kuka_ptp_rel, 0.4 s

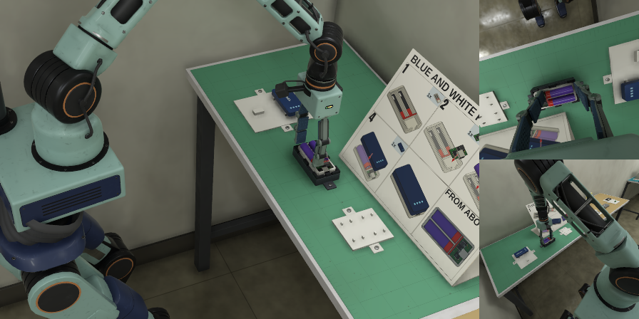R joints -15 48 -37 96 37 49 147, 544 -101 54, -1 1 -100, 9 100 1, 73. Torso joints 349. Base. Camera -287 -1130 1204, 39 62 -68, 87 -49 5

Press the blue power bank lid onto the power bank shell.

PTP_REL {A1 -0.28, A2 -3.96, A3 4.99, A4 -2.19, A5 -7.45, A6 1.89, A7 -19.36}
GRIP(114.6)
